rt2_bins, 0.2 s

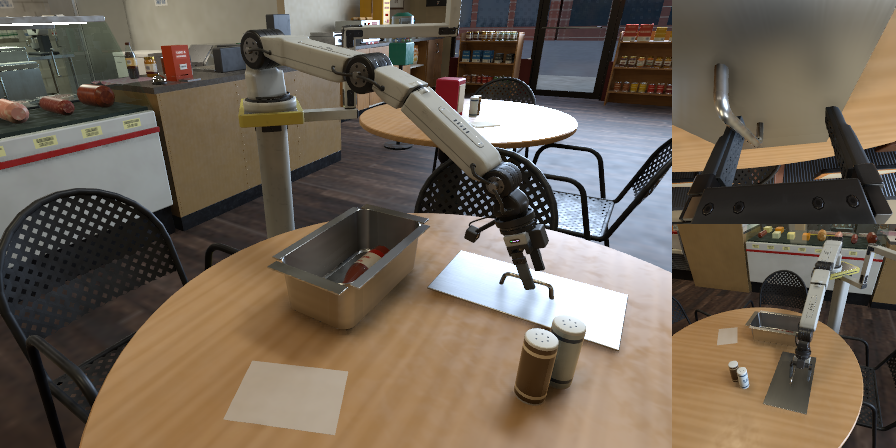R 638 455 28, 31 31 -90, -71 71 0, 68. Camera 1265 -19 475, -89 14 -43, 17 99 -3

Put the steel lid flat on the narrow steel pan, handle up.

0 128 128 127 128 128 128 1
